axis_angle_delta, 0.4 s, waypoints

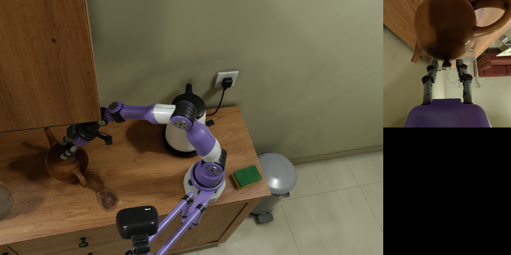R 427 222 149, 45 44 -78, -69 72 0, 40. Camera -89 544 1165, 18 -53 -83, -84 -52 14

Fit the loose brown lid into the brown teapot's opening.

position: -3.9 -2.5 4.3; rotation: 0.13 -0.34 -0.93 0.3
